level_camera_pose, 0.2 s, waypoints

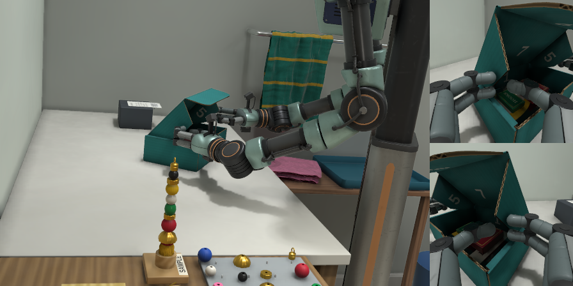R 31 364 1619, -95 0 -32, -32 0 95, 15, tips 0 -17 130, 12 15 131, -12 15 131. L -40 367 1415, -57 -2 82, 82 0 57, 14, tips 0 16 130, 12 -15 130, -12 -15 131. Base. Camera 1270, 3 27 96, 99 -11 0
R508591655405500468468500595015t500500500i500500500m500500500 L490592604443498582582500557014t500500500i500500500m500500500 B500500500

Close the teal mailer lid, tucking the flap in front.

R510590656405500468468500595024t500495500i500505500m500505500 L491591602443498582582500557033t500512500i500488500m500488500
